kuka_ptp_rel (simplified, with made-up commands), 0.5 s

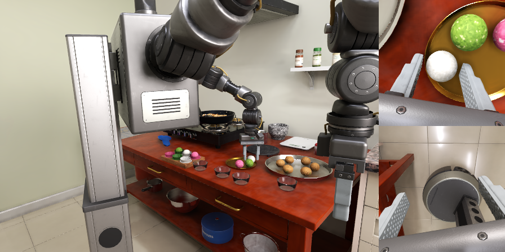R joints -18 117 -8 141 -53 -3 18, 281 -462 224, 1 1 -100, -82 -57 -1, 92. L joints 82 20 -116 74 -60 0 -147, 568 212 32, 0 0 -100, -92 39 0, 50. Torso joints 794. Base. Camera -104 -727 451, 34 91 -21, 93 -36 -4

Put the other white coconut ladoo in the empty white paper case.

R: PTP_REL {A1 -0.06, A2 0.02, A3 0.06, A4 -0.03, A5 0.01, A6 0.03, A7 0.01}
L: PTP_REL {A1 -0.13, A2 -0.21, A3 -0.05, A4 -0.37, A5 0.07, A6 0.08, A7 -0.12}
L: GRIP(45.7)
